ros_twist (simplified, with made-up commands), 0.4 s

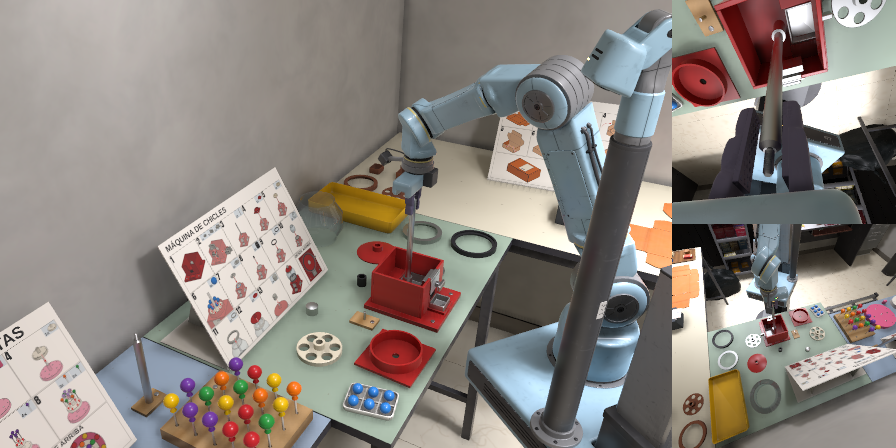R 437 213 260, 1 0 -100, 58 -82 0, 20. Base. Camera -616 843 918, 80 -33 -50, -38 -92 0

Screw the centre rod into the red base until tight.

twist: {linear: {x: 0.007, y: 0.015, z: 0.000}, angular: {x: -0.01, y: 0.00, z: 1.99}}
gripper: {position: 0.020}
cmd_vel: {linear: {x: 0.000, y: 0.000}, angular: {z: 0.000}}
